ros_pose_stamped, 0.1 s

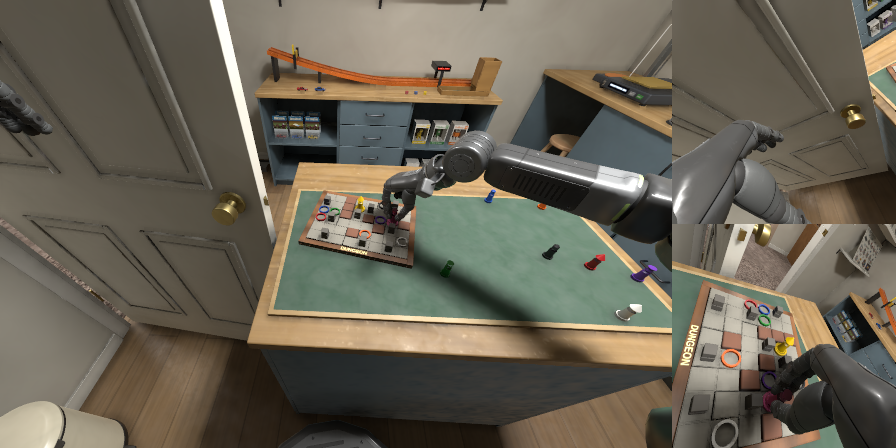R 553 -220 916, 0 0 -100, 80 60 0, 5, tips 15 35 124, 24 54 125, 5 56 125, -10 43 56, -22 42 51. L 427 323 1190, 0 0 -100, -100 0 0, 96, tips 15 12 123, 21 -106 124, 4 -106 125, -13 -107 122, -28 -104 102. Base. Camera 123 -11 1329, 70 -10 -70, -13 -99 1
right_pose: {position: {x: 0.5527, y: -0.2202, z: 0.9159}, orientation: {x: 0.446, y: 0.895, z: 0.002, w: 0.001}}
right_gripper: {position: 0.0047}
right_thumb: {thumb_x: 0.0152, thumb_y: 0.0355, thumb_z: 0.1241}
right_index: {index_x: 0.0240, index_y: 0.0544, index_z: 0.1254}
right_middle: {middle_x: 0.0054, middle_y: 0.0559, middle_z: 0.1251}
right_ring: {ring_x: -0.0098, ring_y: 0.0434, ring_z: 0.0555}
right_little: {little_x: -0.0221, little_y: 0.0420, little_z: 0.0508}
left_pose: {position: {x: 0.4271, y: 0.3233, z: 1.1900}, orientation: {x: -0.707, y: 0.707, z: -0.001, w: 0.000}}
left_gripper: {position: 0.0960}
left_thumb: {thumb_x: 0.0151, thumb_y: 0.0120, thumb_z: 0.1231}
left_index: {index_x: 0.0211, index_y: -0.1056, index_z: 0.1242}
left_middle: {middle_x: 0.0040, middle_y: -0.1062, middle_z: 0.1253}
left_ring: {ring_x: -0.0126, ring_y: -0.1069, ring_z: 0.1215}
left_little: {little_x: -0.0282, little_y: -0.1044, little_z: 0.1022}
base: {forward: 0.0000, left: 0.0000, turn_left: 0.000}

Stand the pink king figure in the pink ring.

right_pose: {position: {x: 0.5525, y: -0.2209, z: 0.9121}, orientation: {x: 0.447, y: 0.895, z: 0.002, w: 0.001}}
right_gripper: {position: 0.0000}
right_thumb: {thumb_x: 0.0169, thumb_y: 0.0475, thumb_z: 0.1204}
right_index: {index_x: 0.0224, index_y: 0.0483, index_z: 0.1235}
right_middle: {middle_x: 0.0053, middle_y: 0.0494, middle_z: 0.1222}
right_ring: {ring_x: -0.0099, ring_y: 0.0428, ring_z: 0.0558}
right_little: {little_x: -0.0218, little_y: 0.0420, little_z: 0.0508}
left_pose: {position: {x: 0.4273, y: 0.3232, z: 1.1900}, orientation: {x: -0.707, y: 0.707, z: -0.001, w: 0.000}}
